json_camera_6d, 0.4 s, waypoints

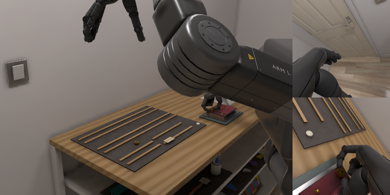R 331 69 1564, -1 94 35, -99 -7 15, 6, tips 5 32 107, 29 61 108, 6 44 69, -10 41 62, -21 40 56. L -70 -143 710, 0 94 35, 100 3 -8, 96, tips 15 12 123, 21 -106 124, 4 -106 125, -13 -107 122, -28 -104 102. Base. Camera 646, 0 -94 -35
{"right": {"position": [0.331, 0.069, 1.564], "rotation": [-0.167, 0.345, -0.923, -0.986, -0.066, 0.154], "gripper": 0.006, "thumb": [0.005, 0.032, 0.107], "index": [0.029, 0.061, 0.108], "middle": [0.006, 0.044, 0.069], "ring": [-0.010, 0.041, 0.062], "little": [-0.021, 0.040, 0.056]}, "left": {"position": [-0.070, -0.143, 0.710], "rotation": [0.090, -0.348, 0.933, 0.996, 0.034, -0.084], "gripper": 0.096, "thumb": [0.015, 0.012, 0.123], "index": [0.021, -0.106, 0.124], "middle": [0.004, -0.106, 0.125], "ring": [-0.013, -0.107, 0.122], "little": [-0.028, -0.104, 0.102]}, "base": [0.000, 0.000, 0.000]}

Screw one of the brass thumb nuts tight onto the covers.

{"right": {"position": [0.330, 0.068, 1.563], "rotation": [-0.168, 0.346, -0.923, -0.986, -0.066, 0.154], "gripper": 0.000, "thumb": [0.013, 0.039, 0.105], "index": [0.025, 0.053, 0.106], "middle": [0.006, 0.044, 0.069], "ring": [-0.010, 0.041, 0.060], "little": [-0.022, 0.040, 0.055]}, "left": {"position": [-0.070, -0.143, 0.710], "rotation": [0.090, -0.347, 0.933, 0.996, 0.034, -0.084], "gripper": 0.096, "thumb": [0.015, 0.012, 0.123], "index": [0.021, -0.106, 0.124], "middle": [0.004, -0.106, 0.125], "ring": [-0.013, -0.107, 0.122], "little": [-0.028, -0.104, 0.102]}, "base": [0.000, 0.000, 0.000]}
